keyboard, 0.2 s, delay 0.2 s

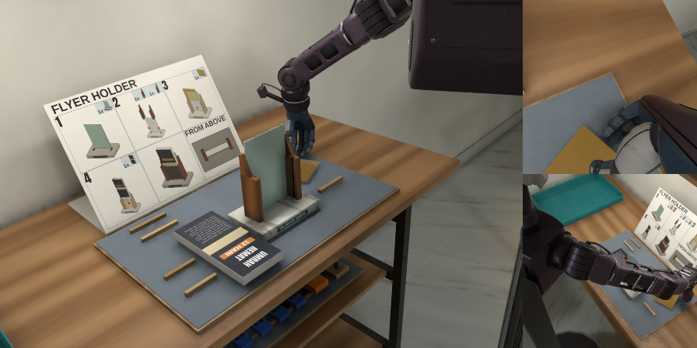R 31 592 1155, -21 85 -49, 34 53 78, 29, tips 13 19 105, 18 60 105, 3 60 105, -11 60 102, -23 62 92. Base. Camera 634, -4 49 87, 100 8 0

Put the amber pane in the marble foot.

> a2 f1 s6
